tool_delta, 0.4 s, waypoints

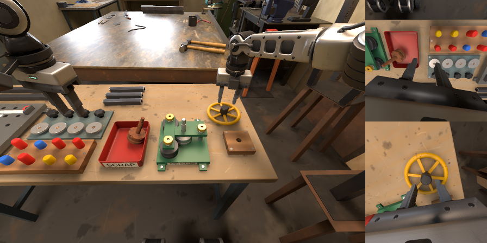R 178 355 467, 0 100 0, 99 0 -17, 46. L -293 252 288, 1 100 0, -98 1 22, 44. Base. Head 0 46. Camera 1232, 0 72 70, 100 0 0

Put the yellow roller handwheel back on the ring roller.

R500502500500500500500 L502523498499500500500 B500500500 E500499
